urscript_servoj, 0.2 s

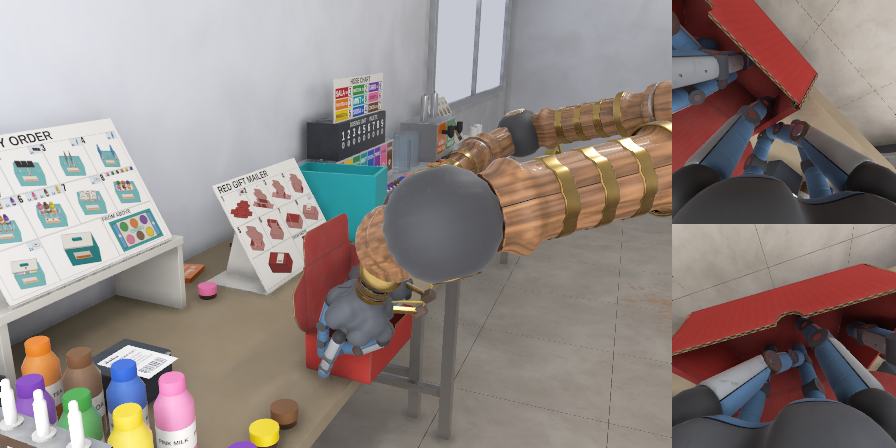R joints 27 77 -105 98 63 -66 48, 702 7 791, 23 13 -96, 83 48 27, 0, tips 0 27 160, 34 5 190, -1 36 190, -36 4 191. L joints 48 84 -115 113 48 -50 76, 699 138 809, 43 -22 -88, -89 6 -45, 0, tips 0 -23 162, 27 -5 188, -1 -28 188, -33 -3 189. Torso joints 301. Base. Camera 265 1083 1377, 40 -87 -29, -91 -42 0
servoj([0.4758, 1.3429, -1.8359, 1.7027, 1.0956, -1.1543, 0.8300]) # right
rq_move(255) # right
set_thumb([0.000, 0.027, 0.160]) # right
set_index([0.034, 0.005, 0.190]) # right
set_middle([-0.001, 0.036, 0.190]) # right
set_ring([-0.036, 0.004, 0.191]) # right
servoj([0.8363, 1.4654, -2.0157, 1.9757, 0.8407, -0.8755, 1.3292]) # left
rq_move(255) # left
set_thumb([0.000, -0.023, 0.162]) # left
set_index([0.027, -0.005, 0.188]) # left
set_middle([-0.001, -0.028, 0.188]) # left
set_ring([-0.033, -0.003, 0.189]) # left
set_torso([0.301])
set_base([0.000, 0.000, 0.0000])

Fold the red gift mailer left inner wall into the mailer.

servoj([0.4677, 1.3313, -1.8455, 1.6804, 1.1009, -1.1512, 0.8228]) # right
set_thumb([0.000, 0.028, 0.159]) # right
set_index([0.037, 0.002, 0.191]) # right
set_middle([-0.001, 0.033, 0.190]) # right
set_ring([-0.041, -0.004, 0.192]) # right
servoj([0.8871, 1.3789, -2.0511, 2.0297, 0.5531, -0.9164, 1.4154]) # left
set_thumb([0.000, -0.024, 0.161]) # left
set_index([-0.008, 0.001, 0.172]) # left
set_middle([0.026, -0.016, 0.181]) # left
set_ring([-0.032, -0.003, 0.189]) # left
set_torso([0.300])
set_base([0.000, 0.000, -0.0001])
